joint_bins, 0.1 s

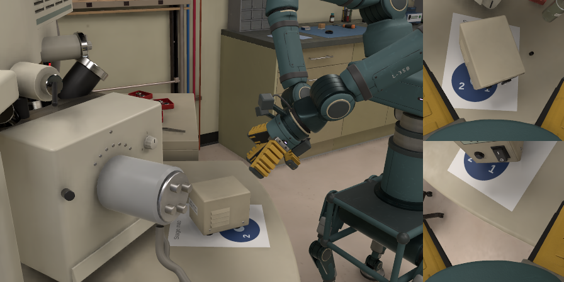R joints 6 69 11 105 4 -37 -20, 621 -21 97, 69 30 -66, 13 -95 -29, 87. L joints 20 69 31 78 -42 10 -14, 742 57 182, 52 -51 -69, -58 -80 15, 87. Torso joints 91. Camera 1278 690 557, -52 -76 -39, -83 56 2

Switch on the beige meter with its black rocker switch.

128 124 128 131 129 130 128 255 130 125 128 132 129 129 130 255 128
